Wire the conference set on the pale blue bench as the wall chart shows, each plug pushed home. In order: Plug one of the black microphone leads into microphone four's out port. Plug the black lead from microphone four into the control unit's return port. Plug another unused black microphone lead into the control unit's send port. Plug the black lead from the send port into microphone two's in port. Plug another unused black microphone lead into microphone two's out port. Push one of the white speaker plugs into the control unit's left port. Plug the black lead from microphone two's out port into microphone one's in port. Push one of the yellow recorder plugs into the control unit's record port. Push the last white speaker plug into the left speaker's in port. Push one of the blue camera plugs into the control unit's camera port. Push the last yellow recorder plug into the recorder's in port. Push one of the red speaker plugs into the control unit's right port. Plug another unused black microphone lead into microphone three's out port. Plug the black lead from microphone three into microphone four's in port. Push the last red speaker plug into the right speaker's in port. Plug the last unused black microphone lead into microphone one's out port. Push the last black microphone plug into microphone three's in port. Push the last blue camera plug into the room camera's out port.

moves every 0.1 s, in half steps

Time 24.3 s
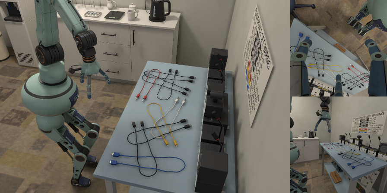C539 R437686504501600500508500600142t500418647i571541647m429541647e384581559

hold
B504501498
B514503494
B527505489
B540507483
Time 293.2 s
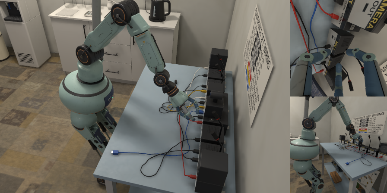C539 R564717486566569470561428467046t500469647i527516647m473516647e479604535

R559488596507466483500
R552492600510466486500
R542498600511466487500
R536502602515464490500
R530504607517464493500
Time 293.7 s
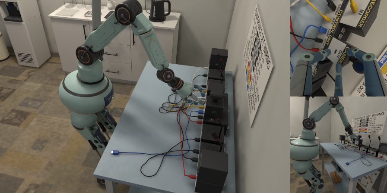C539 R577715515578562500561424479046t500469647i527516647m473516647e482606539

R522508610518464494500
R514514613520464498500
R506518611521462502500
R497522613521462505500
R488526610521462509500
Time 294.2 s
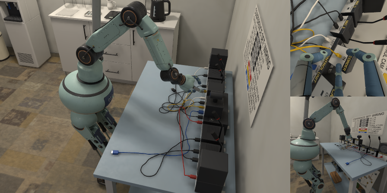C539 R578719547571560538568428487046t500470646i527516647m473516647e488610542

R480530610524460513500
R470534605523462515500
R459536601521462519500
R449538598519460523500
R442540591516460526500
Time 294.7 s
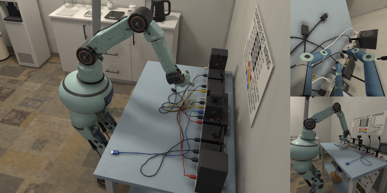C539 R567729577540559570582443502046t500469647i527516647m473516647e496617546

R442540576514464527500
R447538563512470523500
R457534546508478519500
R470530534505484514500
R480524524501490509500
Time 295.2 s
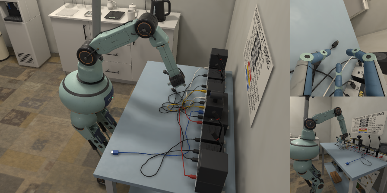C539 R554738592513558581589457517046t500469647i527516647m473516647e503626550

R489516515501494504500
R493510507502496503500
R498506504
R498504501
hold
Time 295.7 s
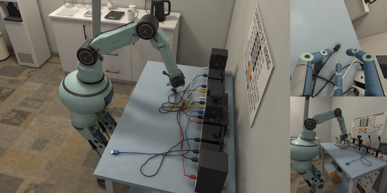C539 R552741593509557581589459519046t500469647i527516647m473516647e504629551

R500500500
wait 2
R503500515t500502500i498499500m502499500
R507500534t500504499i496497499m505497499
R509502550t500504500i496498500m504498500
R510508555500498500500t500503499i496497499m504497499
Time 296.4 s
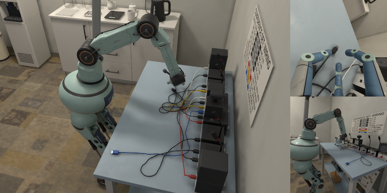C539 R554741600509557581589459519039t500472646i524514646m477514646e505629555

R509522543t500507498i490494497m509494497
R505536528t500504500i497498500m503498500
R503540515500500500500t500502501i498499501m502499501
R501534504t500501502i500500502m500500502
R500522500t500501500i498499500m502499500
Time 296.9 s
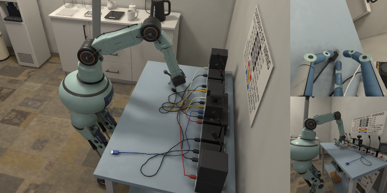C539 R555749607508557581589459520029t500477646i519511646m481511646e509636559

R500512500t500507497i491495496m509495496
R500512500t500503499i496498499m504498499
R500516500t500507498i492496497m508496497
Rt500506498i494496497m506496497
Rt500502499i496497497m505496497
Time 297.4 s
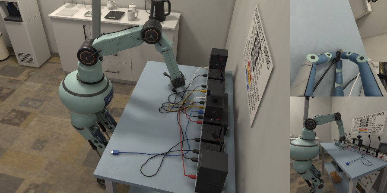C539 R555752607508557582589459520013t500484644i510506643m488509645e510638558

Rt500505498i494496496m509492494
Rt500507497i492495495m512489492
R500506500t500508497
Rt500509496i494497497m511488492
hold
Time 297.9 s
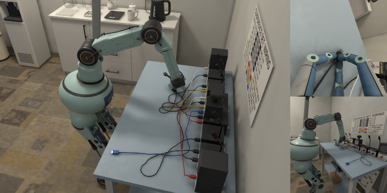C539 R555752607508557582589459519008t500485644i506503640m489509644e510639558

R503504500m511487492
Rt500508497i494496497
R501496502i495497497m510487492
R501480502499504498500t500507497i496498498m509488493
R504466502500514500500t500505498i500501501m505490496
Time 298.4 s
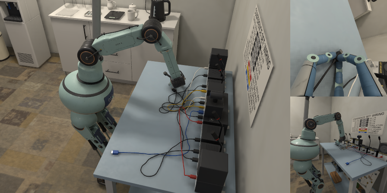C539 R555750607510557581589459518007t500484645i504502640m489508644e509637559

R506458501500526500500t500502499i505504503m502493498
R510458503502536499500i506505504m501493499
R518460504502544499500t500501500i507504504m499496500
R522468504502548499500t500504499i501500501m503494498
R523476505502546499500t500505498i498498498m506494496
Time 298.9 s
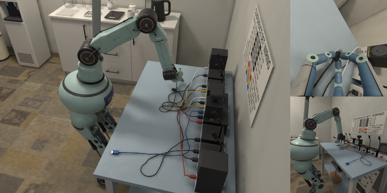C539 R560740607537556574590459486015t500482646i510507644m486507645e503624562

R526484506502544499500t500508497i494496497m508493495
R529490506502544499500t500509496i493496496m510492494
R527496507500542497500t500511495i493496496m512490492
R526500506500542497500t500512494i493496495m513488491
R526502506500540497500t500513493i493496495m514487489
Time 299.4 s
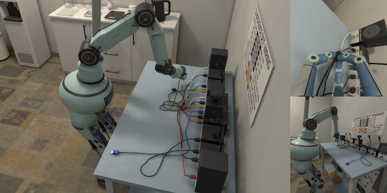C539 R568737608564555554577458451007t500484645i503502640m489508644e501620570

R526502506500538497500t500514492m515486488
R526504506500540497500t500514493
R528504505500540497500
R528504505500540497500
R531504505500540497500
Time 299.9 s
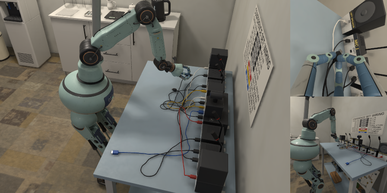C539 R576738609580553528553458427006t500484645i503502639m489508644e501622581

R531506505498540497500
R532506504498540497500
R535508504500540497500i495497497m515485488
R538508502500542497500
R537510500498538497500
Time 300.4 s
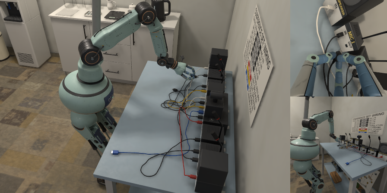C539 R584740608585552497523458412006t500484645i503502639m489508644e501627593

R534510500498532497500
R532510499499524498500
R530508498499516498500
R526508496500508497500t500509495i502501501m509487492
R519508496t500509496
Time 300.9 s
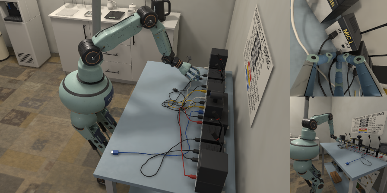C539 R592743607584551480504457410006t500484645i503502640m488508644e503635598

R513504498500502500500i502502502
R507502500i501501501
Rt500510495i498498498m508488493
R502500499t500506497i503501501m503492497
Ri504502502
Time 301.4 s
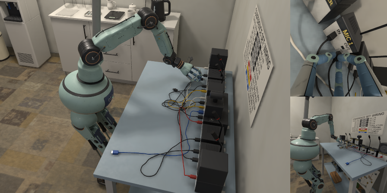C539 R594743607584551479504457410008t500483645i504503640m489508644e504636598

Rt500508496i501500500m505490495
Rt500506497i501500500m504492496
hold
hold
Ri501501501
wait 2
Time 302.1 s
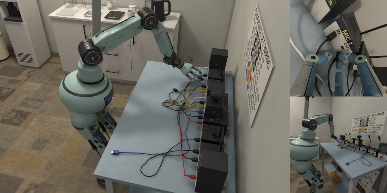C539 R594743607584551479504457410010t500483645i507504642m488508644e504636598

R504500499503500500500
R509500499508502504500
R510500497511504505500
R510500497511504505500
R510500497
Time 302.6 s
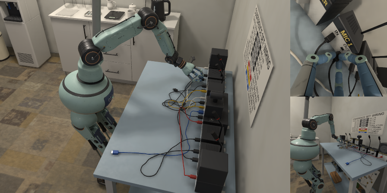C539 R597743606582555481503464407010t500483645i507504642m488508644e504636596

R512500496
R510500497
R512500499
R512500499
R510500497t500507497i498498499m506490496
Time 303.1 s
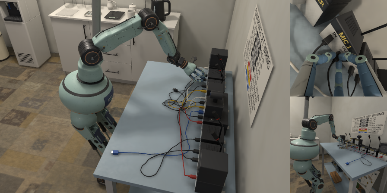C539 R599744606581555481503464407010t500483645i507504642m488507644e505637596

R509500496t500509496i495497497m508489494
Rt500511495i493496496m510488493
Rt500512494i493496495m512486491
R504500499t500514493i493496495m514485489
Rt500518490i489494491m518483485
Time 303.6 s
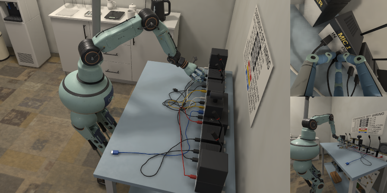C539 R600744605581555481503464407007t500484645i503502639m488507644e505637595

Rt500523487i484491487m524480479
Rt500524486i483491487m525480478
Ri484491488
R506502498m526479477
R508502497i486492488
R512502496
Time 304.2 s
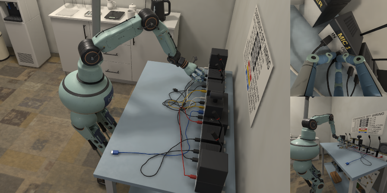C539 R600743605581555481503463407005t500484644i502501638m488507644e505637595

R515502497t500523485i486492489
R518502494
R523504494
R524504493t500522486i485491488m528484478
R524504493
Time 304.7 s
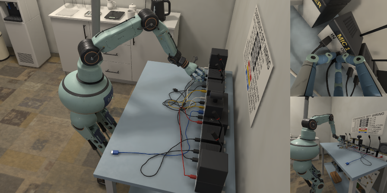C539 R601743605581555481503463407005t500484644i501501637m487506644e505637595

hold
R518506494t500522487i489493491
hold
hold
R517506493
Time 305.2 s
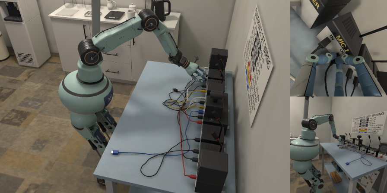C539 R602743605581555481503463407004t500485643i498500635m490509643e506638595

R520506493
R520508493
R517508493t500521488i492494495m521480480
hold
R515508494
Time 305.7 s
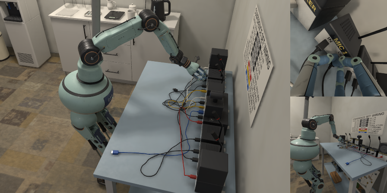C539 R604742605581555481503464407000t500491641i491494628m501505638e506638595

Rt500516491i497498500m516485485
Ri499500504
Rm513488487
R503512490t500513492i502503506m510490490
R501512492t500511493i505504508m507492493
Rt500509495i507506509m504494495
Rt500499500i516511514m495500501
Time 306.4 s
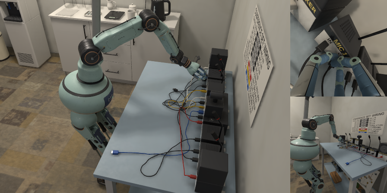C539 R604742605582555482503464407001t500490642i491493628m502503639e506638595

Rt500493503i525516518m484506507
Rt500490503i527517518m482507507
R503510493t500490502i526517516m485505506
R504508495t500473505i513511508m488500504
Rt500452503i500504502m502492499
